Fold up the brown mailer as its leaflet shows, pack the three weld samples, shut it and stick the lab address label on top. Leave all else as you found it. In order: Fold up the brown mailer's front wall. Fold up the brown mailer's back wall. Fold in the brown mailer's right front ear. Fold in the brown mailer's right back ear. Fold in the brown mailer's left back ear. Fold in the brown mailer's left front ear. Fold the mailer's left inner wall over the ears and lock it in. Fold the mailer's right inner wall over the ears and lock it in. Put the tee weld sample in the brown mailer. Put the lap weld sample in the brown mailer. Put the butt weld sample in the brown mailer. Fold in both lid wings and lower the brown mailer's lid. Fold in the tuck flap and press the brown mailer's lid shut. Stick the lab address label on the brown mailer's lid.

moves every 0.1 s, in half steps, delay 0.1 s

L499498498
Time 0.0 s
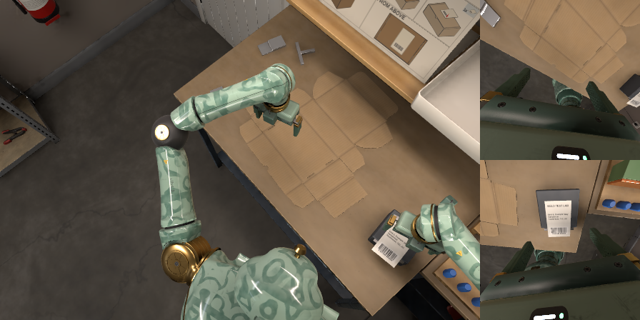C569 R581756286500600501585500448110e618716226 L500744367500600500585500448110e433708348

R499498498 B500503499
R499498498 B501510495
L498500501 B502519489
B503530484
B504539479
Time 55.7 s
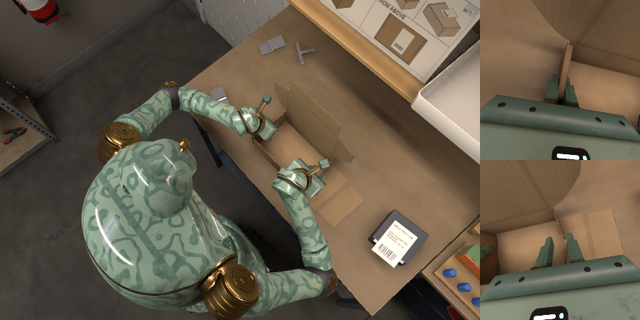C569 R532780340542580542565506424021e526776257 L497797392541585533564500423009e414765409

R533514417523488538492
R538516405525486543500
R540514401528484544495e460468336
R538512402527484542500e449468362
R536512410526488536495e447476397 L498500501497500499500
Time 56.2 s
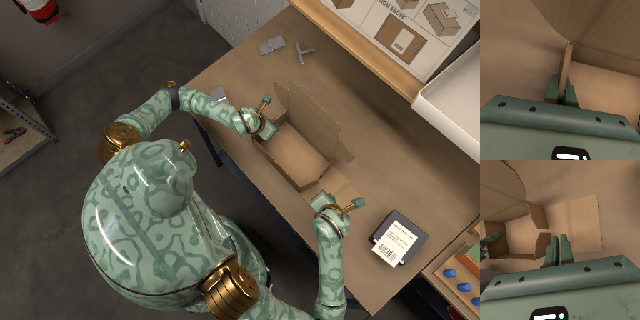C569 R539784320511580560566539436005e522771223 L497797392541585533564500423009e414765409

R530514425522490529500e452488432 L497500504493500495500
R521528441518494520500e452508462 L496500505488500490500
R512544455514498509500e446524479 L495500507485500485500
R504556466509500500500e443534492 L494500506484500486500
R500554475506502494500 L496500505484500488500
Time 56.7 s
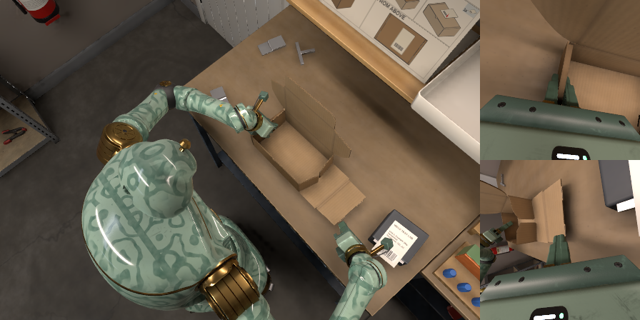C569 R546789302489567573559564451000e509770206 L497797393546584527563490423009e409765410

R500540487504502495500 L499500503491500491500
R499520494
hold
hold
hold
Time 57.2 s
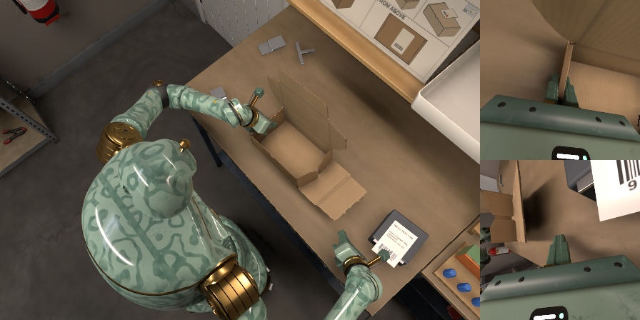C569 R546798299491565576560564452000e501775206 L496797393551583521563481424009e404765411

hold
hold
R498498501 L497498499
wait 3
R501478502498500501500
R501454506495500503500
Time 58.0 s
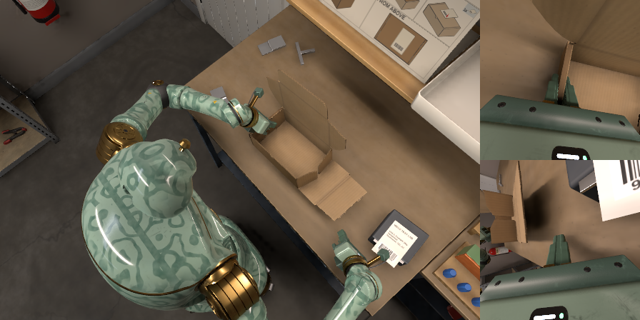C569 R546797299491565576560564452000e502774205 L496797393551583521563481424009e404765411

R502432508491498505500
R499426512491496505500e562448496
R494434523492496506500e561454508
R487452534493494508500e558464519
R475468552492494511500e556478536
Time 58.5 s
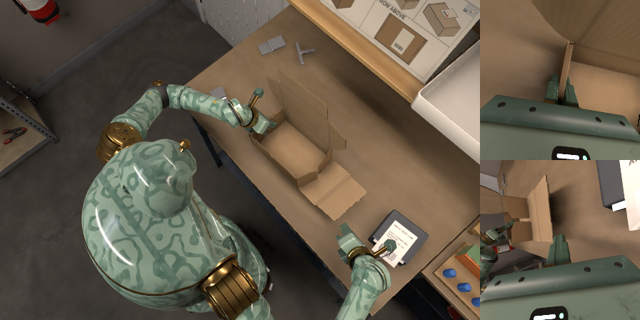C569 R546782302487569571558563449000e514764205 L496797393551583521563481424009e404765411

R464478569492492515500e553494558
R454484588494490519500e553510583
R447490601493490522500e548522602
R440502605493490524500e537532612
R438514604494488526500e521534611
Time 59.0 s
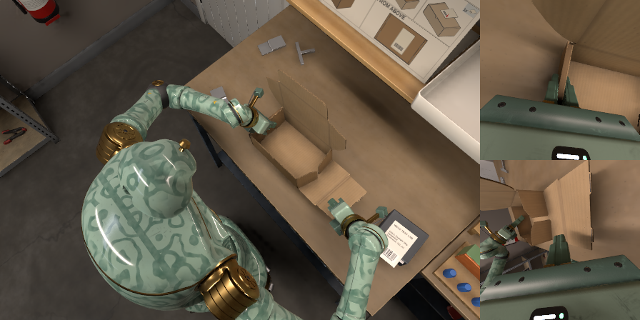C569 R537777320472571564552568448000e528763221 L496797393551583521563481424009e404765411

R436522596496488527500e505536602
R438522583499492523500e493534585
R437520561502494517500e484534559
R439514539504496512500e479530532
R441510520506500506500
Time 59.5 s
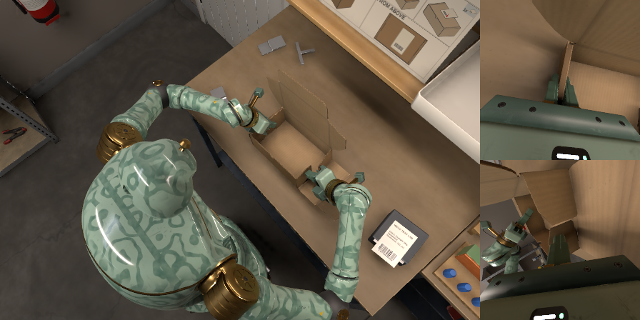C569 R520782344452565559541576450000e529773246 L496797394551583521563481424009e404765411

R447508510505500504500
R465504503504500503500
hold
hold
hold
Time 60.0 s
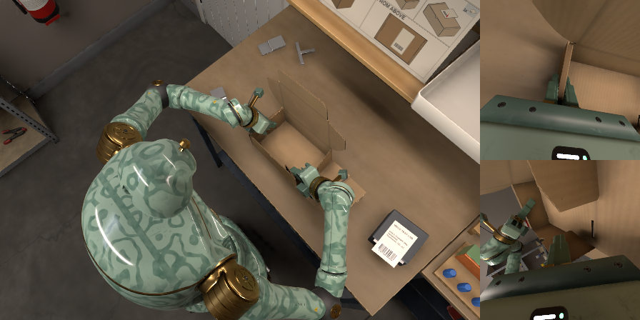C569 R511784346450562561539578452000e526776246 L496797393551583521562481424009e403765411

hold
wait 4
R502498499
R522494490494500494500
R545488478491502487500
R563480462491504482500
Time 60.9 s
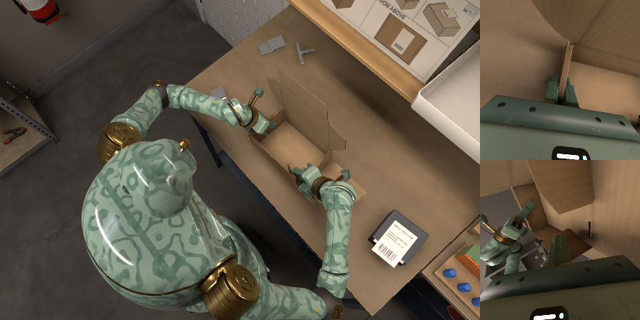C569 R516783344453566559542575449000e529773245 L496797393551583521562481424009e403765411

R571474446492504481500e527460461
R572470427501506481500e512466433
R569472413510508481500e495470405
R565482397512510480500e477470385
R562496392511510478500e464470381
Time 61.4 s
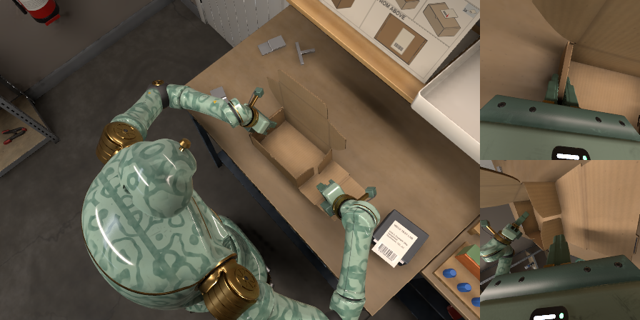C569 R532777327467571562550569448000e531765231 L496797393551583521563481424009e404765411

R559508394511510478500e451472388
R553518404509510479500e445480405
R541528424507508483500e444498433
R528538442506508486500e443518458
R517556464508506489500e440542482
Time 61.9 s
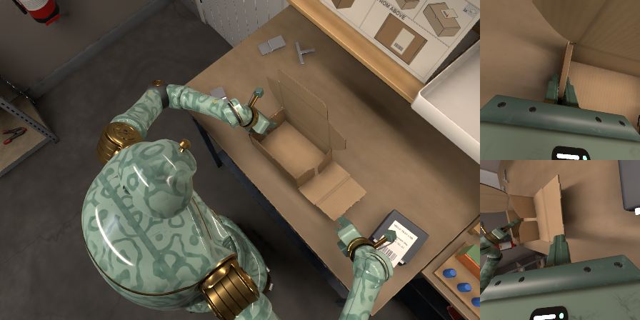C569 R545780304485570570558564449000e519760206 L496797393551583521563481424009e404765411

R509572479510504493500e438556499
R504574491509504495500e443558508
R502562495507504496500e454546511
R499538498
R499512498502500499500
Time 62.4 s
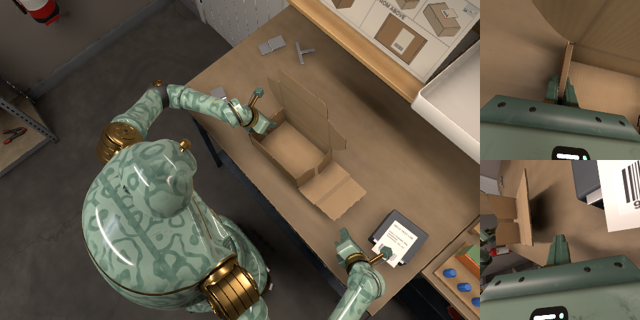C569 R547796300491565576560564452000e504773205 L496797393551583521563481424009e404765411

hold
hold
R486506512
R471510527503500501500
R454510545508500502500
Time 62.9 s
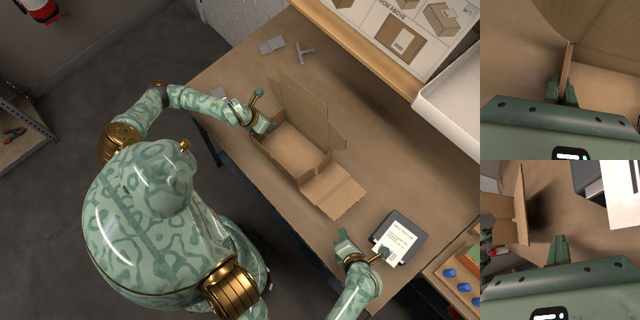C569 R545798302491564576560565453000e503775206 L496797393551583521563481424009e404765411

R443508558511500503500e473538530
R439502564510498506500e476540536
R442496565511496508500
R452486555512496510500
R466476543513494511500
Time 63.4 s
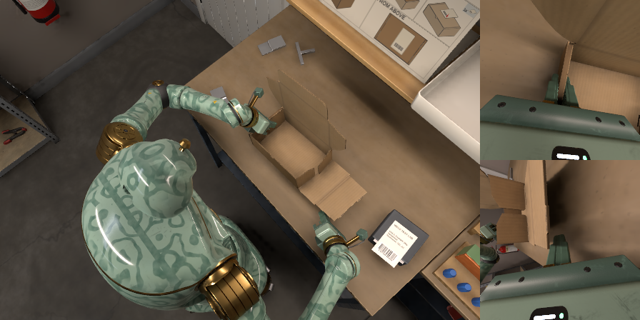C569 R532799316486557581557571460000e498782213 L496797393551583521563481424009e404765411

R477460537512490518500 L501498497504500503500
R484452538511488526500 L501498497508500507500
R489452542513486529500 L504500495513500511500
R490458544513486529500e534506547 L504500491516502514500
R493470542510486527500 L503500489516504512500
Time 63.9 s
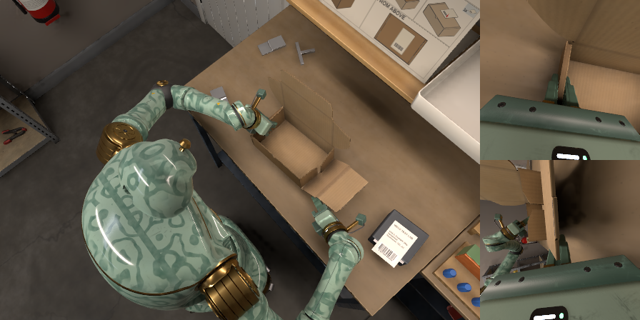C569 R527789326469543585545585473000e505783220 L497797394546585528565490425010e407765410

R498480539507486526540 L502500492513504511504
R504490537504488520500 L502500495
R503494535502492517540 L501502497505504504504
R497496538500494509534 L499502498
R494494544497498504500
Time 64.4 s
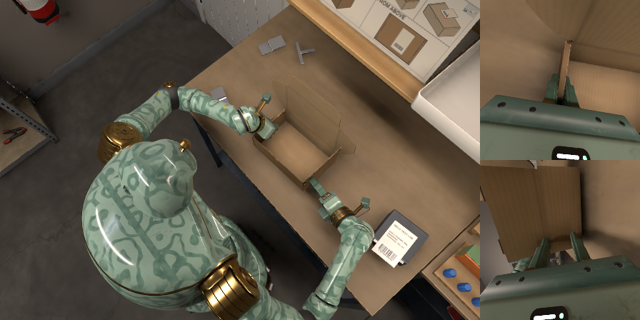C569 R527785337453533582531593480064e513784233 L497796393541585532564498423011e413765409

R490496541491500496500
R495504532483502489500
R498506522478504480500
R500508518472506474496 L500498496500500500500
R501510515473506471500e527480522
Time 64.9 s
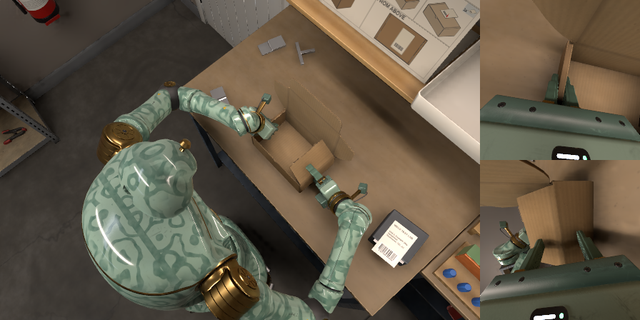C569 R526785344457546578538587469063e518782239 L497797393540585534564500423009e413765409

R505510513472508469500e525484525
R505510513475508470500
R506510511478508471495
R509512509479510470500
R509512509480510467494
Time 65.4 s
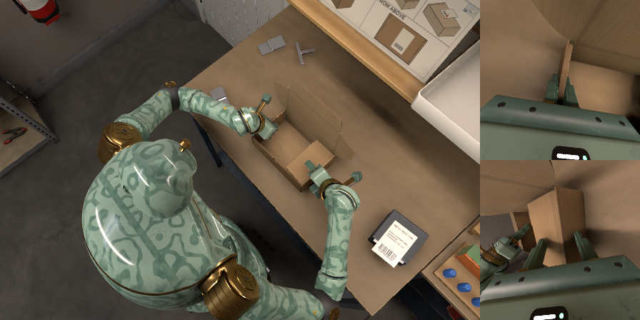C569 R528788347477571567555566448056e525777245 L497797393540585535565501424009e414765409

R508512507479510466500
R506510508479510466494
R508510507478510464500
R507510505478510464494
R509514504478510464500e497500545
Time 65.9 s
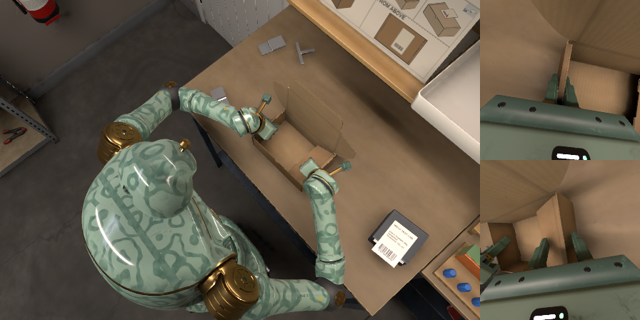C569 R530790349508585552565535433041e529773253 L497797393540585535565501424009e414765409

R507516505480510463494
R509524504479512461500
R506530503480510463500
R506534503476510468500
R506530499475510475500
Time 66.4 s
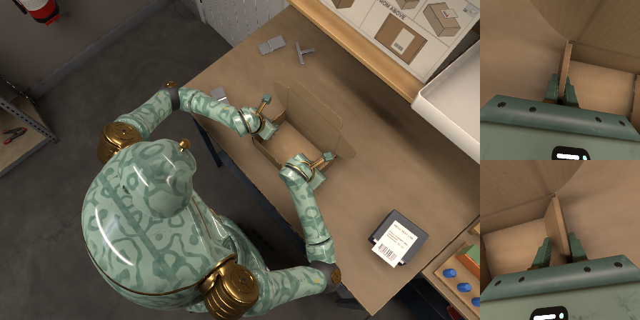C569 R532795350541585534563500423035e528774265 L497797393540585535565501424010e414765408

R504520498482506487500
R501512497491502496490
R505510493497500499490
R509510491497500499490
R507512492496502500490
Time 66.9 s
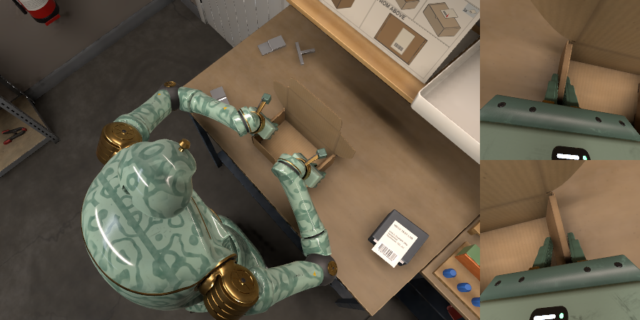C569 R534797349549584525561488421030e525775270 L497797393540585534565501424009e414765409

R508512494496502502490
R505514497505500509490
R504514500512496514490
R505516502508496511491
R504520500502500504500
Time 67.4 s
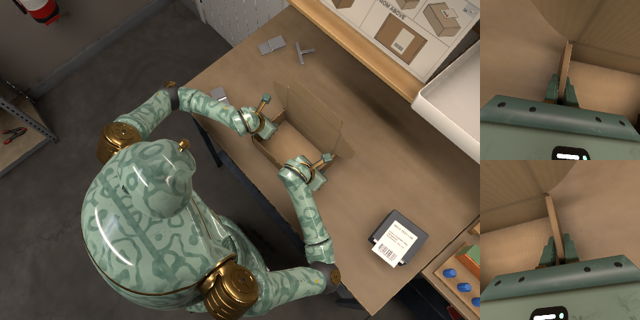C569 R534797348541584534564500423014e527774264 L497797393540585534565501424009e414765409

R504526498497502499495
R504530498496502500500
R502536499
R502536499
hold
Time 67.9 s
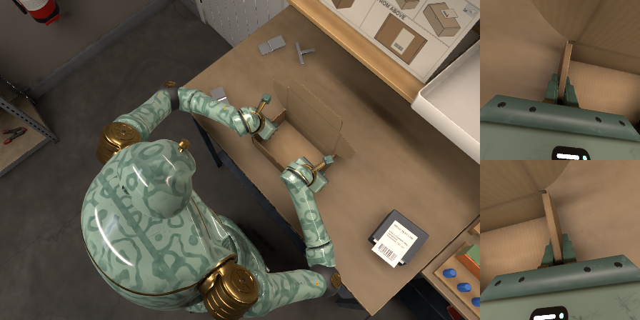C569 R535799348541584535565501424011e527774262 L497797393540585535565501424009e414765409

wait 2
R502528499
R502532499
hold
R502528499497504499503
R502514499
R502496499497504499508
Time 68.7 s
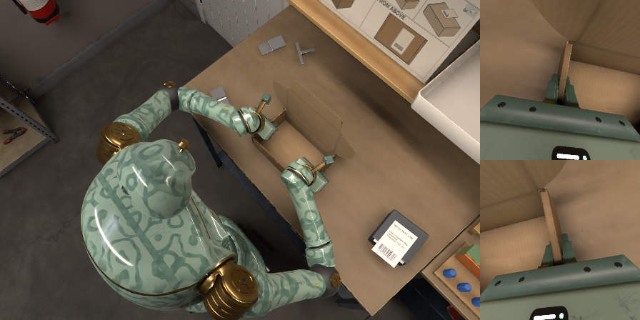C569 R535800348540585534564500423014e527775262 L497797393540585535565501424009e414765409

R501476502501502497500
R501466502501502497516
R502474499
hold
hold
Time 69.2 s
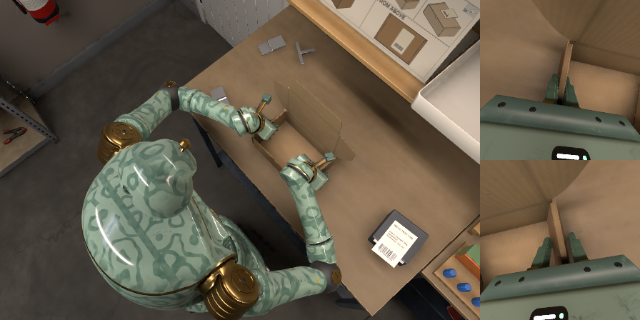C569 R535795349541585533563500423035e528774265 L497797392541585533564500423009e413765409

hold
hold
R499510503490502490500
R498520505479504482466
R501514502484504486500
R504506495e503496505
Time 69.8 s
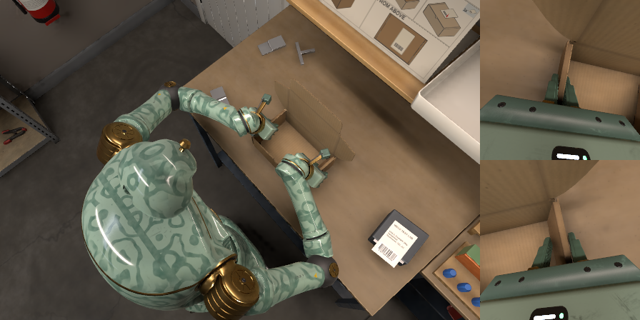C569 R535797349548584525561488422025e526774269 L497797393540585534564501423010e414765409

R502506495
R504506495497500499500
R504506500506498506500
R504508503513496511500
R504506500508498507500
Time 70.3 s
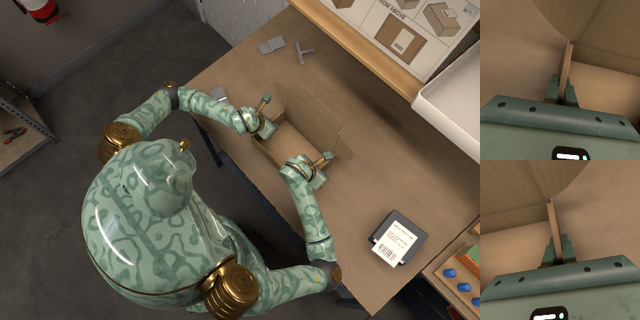C569 R536797349542585532564497423010e528773266 L497797393540585534564500423009e413765409

R502506499
hold
hold
R502510499500502500508
R502514499
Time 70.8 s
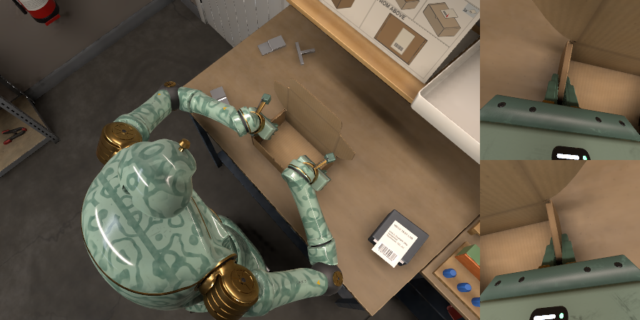C569 R536797349541585534565500424009e528773263 L497797393540585534564500424009e414765409

R502520499
R502524499498500501500
R502528499
R500528500
hold
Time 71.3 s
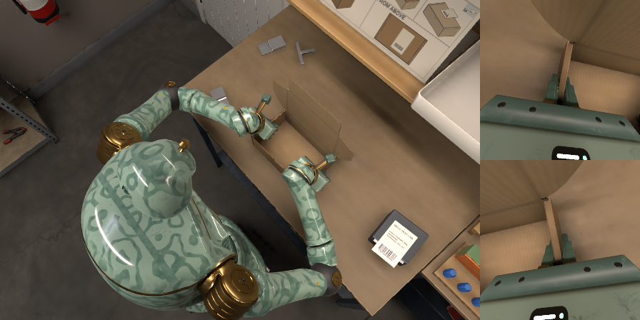C569 R536800349541585534565499424010e528774263 L497797392540585534564500423009e414765409

hold
R502516499
hold
R502518499
R502524499
R502532499
R502532499
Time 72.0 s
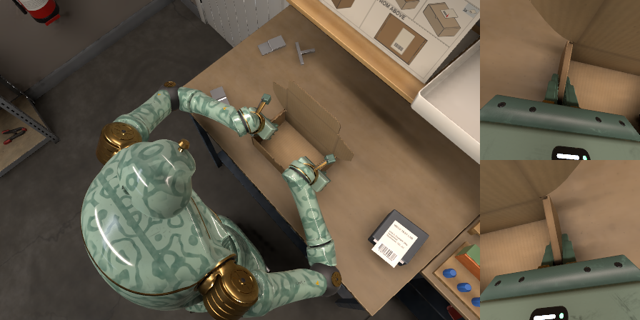C569 R536800349540585533564500424010e528774263 L497797392540585534564500424009e414765409

R502528499502500499510
R503512501503500496503
R503494501
R504474503
R503462501504500495521
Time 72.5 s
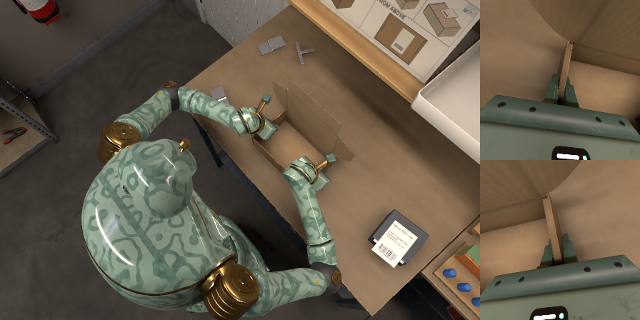C569 R536800349539586532565499424013e528774263 L497797392540585534564500423009e413765409

R500472500
hold
R500498500
hold
hold
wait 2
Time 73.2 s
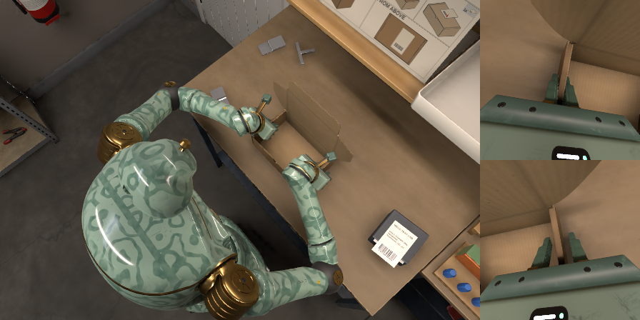C569 R536795349541585534564499424034e529773264 L497797392540585534564500423009e414765409

hold
R499500498
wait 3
R500478500 L500500500499500498525
R499454498 L500496500
R498432496501500502500e521470518 L499478498500500500500
R498424492499500503500 L497456499
R499432478495500507500 L497436499
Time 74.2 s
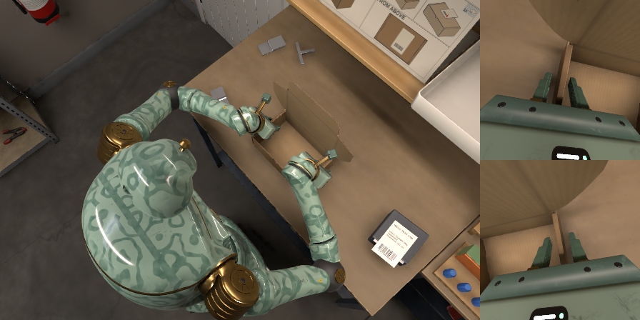C569 R536787348540585534565500424034e531770266 L497795392541585533564500423034e414765409

R499446460490502512507 L494426501498500501503
R497462436486502516500 L484430504497500504500
R494474417480500522500e551420443 L472444508497498506500
R494482396477502528500 L456464515493498508500
R493482381472502533504 L438478520489496513504
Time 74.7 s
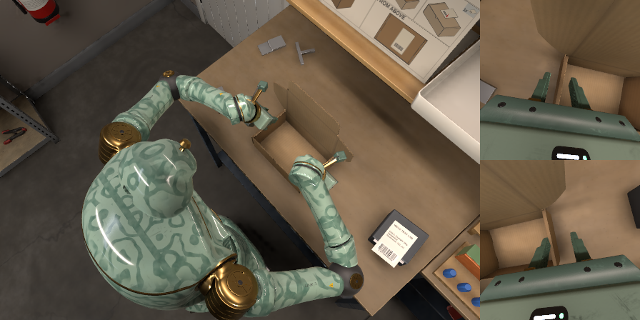C569 R535775336531592526564500424041e541755261 L494779393539586532564500423037e416755414

R489482374471502534500 L415488527484496517500
R490482380472502533500 L399492531484496520504
R491484403478502527500 L389494534480494522500
R493488431484502520500 L387494535480494522505
R496494463 L387496535480494522500
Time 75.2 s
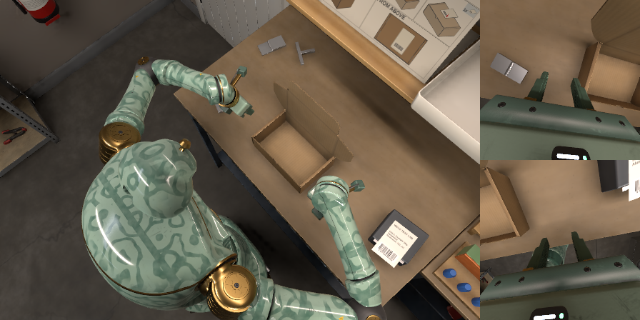C569 R533770307505600505563500423045e546738238 L472775400525594521567499426045e398745421

R499498485494500506500 L391496533480494522500e403462497
L412496527484496517500
L440496519489498513500
L467498511493498508500
hold
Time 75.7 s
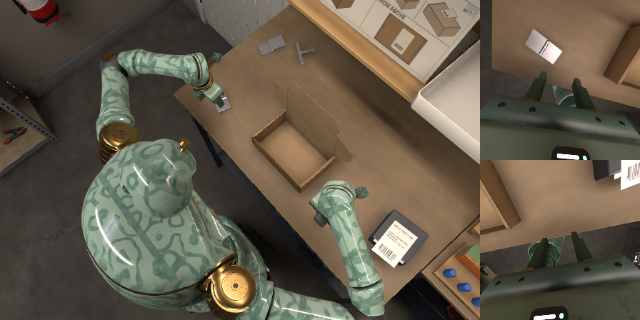C569 R532770302500600500563500422045e546736235 L448774408509599508570499428050e375736421

L498500501501500502500
R500500500
hold
B500500499
B499503493
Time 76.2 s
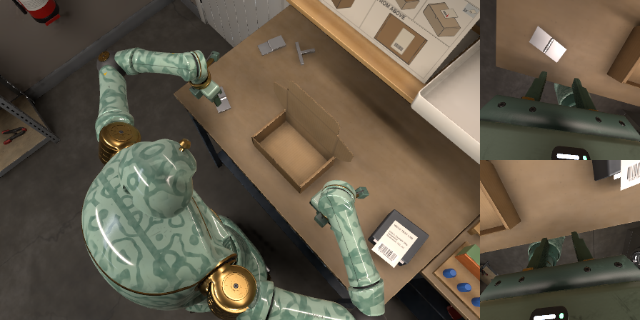C569 R532770302500600499563500422045e546736235 L447774408507599507570500429050e374735421

B497508483
B495515469
B493521457
B491526445
B490530437
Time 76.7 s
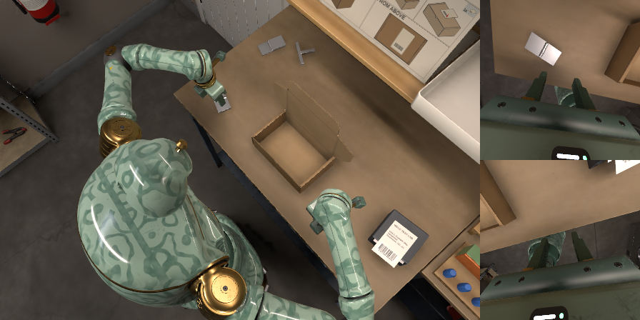C569 R528770296500600500557500418045e536736228 L452774409508599506564500423050e380735428

B490534430
B489537424
B488538421
B488538420
B489538420
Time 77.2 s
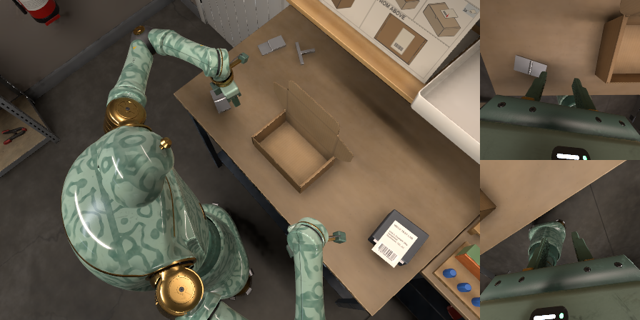C569 R510770278500600500531500405045e493736209 L468774407509599504540500408050e408735447

B490535426
B490533432
B491528440
B492524450
B494518461
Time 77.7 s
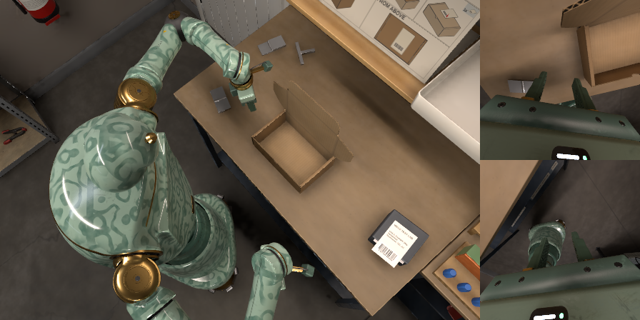C569 R491770267500600500508500400045e464736204 L480774403510599502518500402050e428735454

B495513473
B497506487
hold
hold
hold
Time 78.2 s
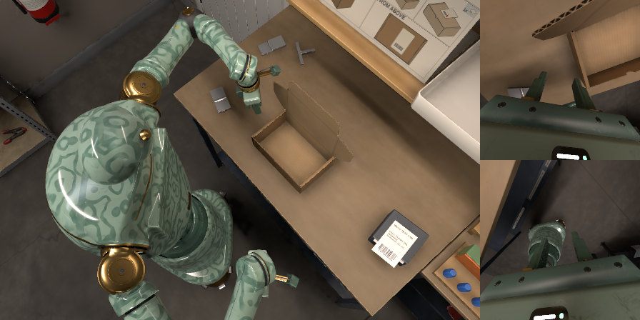C569 R484770264500600500500500400045e452736204 L484774400510599501509500400050e437735456

hold
hold
hold
L495502521
L491506546
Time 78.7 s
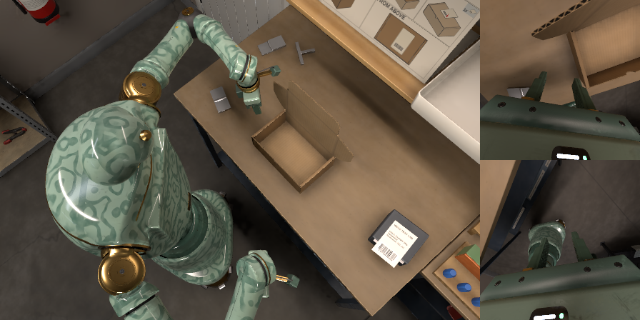C569 R484770264500600500500500400045e452736204 L485774400510599501509500400050e436735456

L484512576500498500500
L481516596
L488518609500498500500
L499518612500496500500
L519520608501496497500
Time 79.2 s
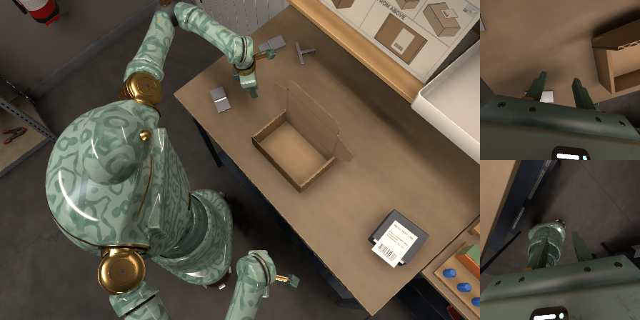C569 R484770264500600500500500400045e452736204 L481777420510600501511499401050e418726463

L539520599502498495500
L562520590502498492500
L580520582503496489500
L591520572503496489500
L598520568503498489500
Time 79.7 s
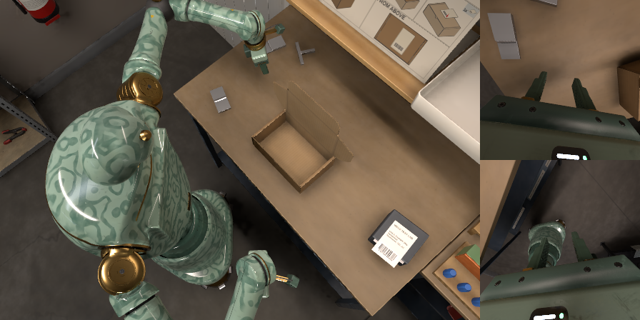C569 R484770264500600500500500400045e452736204 L496783447516599502514500401050e418727463

L600520564503498489500
L602520563503498489500
L599524563502498492500
L593526559502498495500
L576524545
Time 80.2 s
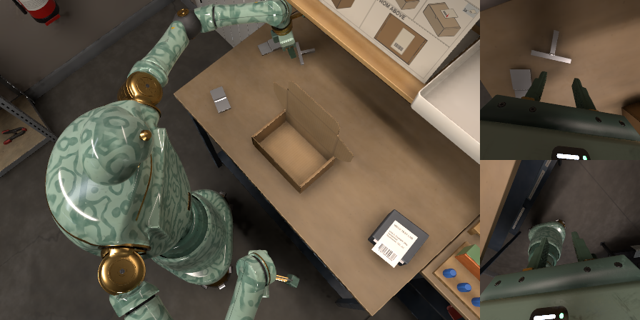C569 R484770264500600500500500400045e452736204 L521789465522597503516499401050e439741453

L556518529503500496500
L530508513
hold
hold
hold
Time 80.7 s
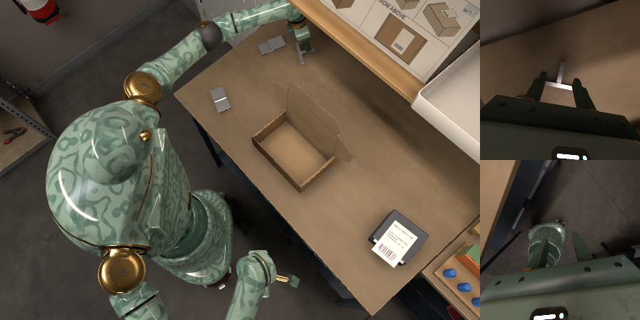C569 R484770264500600500500500400045e452736204 L530792471524597504516500401050e448742448

hold
hold
L501498497
hold
L501498497
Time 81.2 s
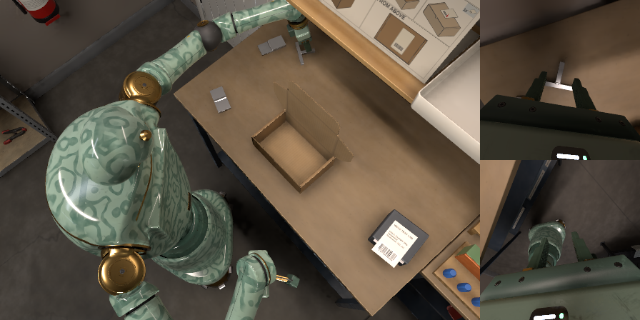C569 R484770264499600500500500400045e452736204 L530792471524597504516500401050e448742448

hold
hold
hold
L499516498
L498534496
L498544496
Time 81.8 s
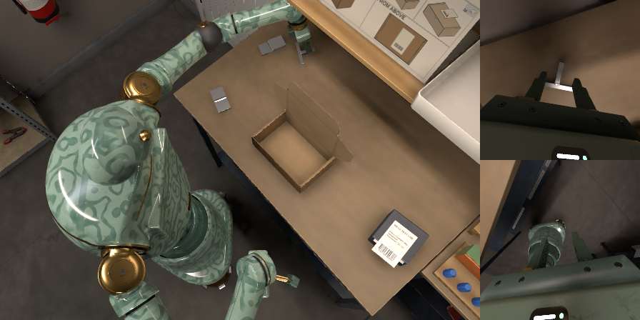C569 R484770264500600500500500400045e452736204 L530794470524597504516500401050e448742448

L499540498
L498532501
L498524501500500500460
L498514501500500500460
L500504500500500500470
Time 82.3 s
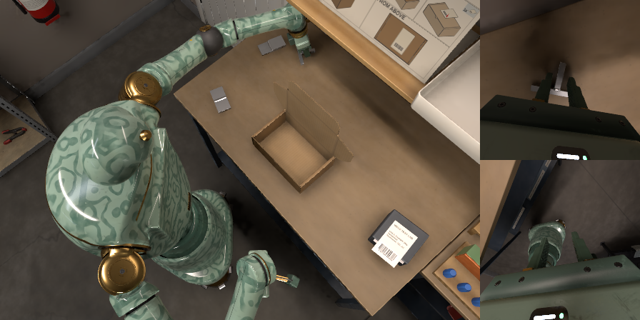C569 R484770264499600500500500400045e452736204 L530804470524597504516500401012e448746446

hold
hold
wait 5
L497496499
L497476499
L497454499
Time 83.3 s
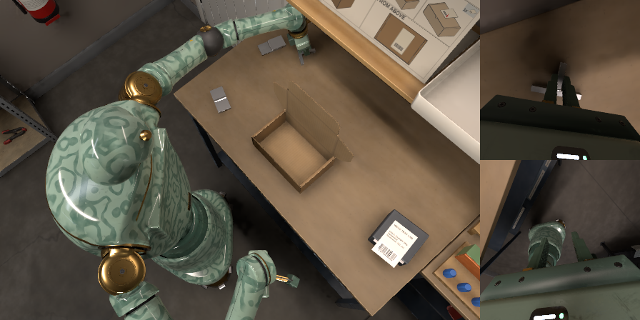C569 R484770264499600500500500400045e452736204 L530803470524597504516500401011e448746446

L490440494500498500500
L478440485499496503500
L462450475497492504500
L445462466497490504500e446474538
L424474452497486506500
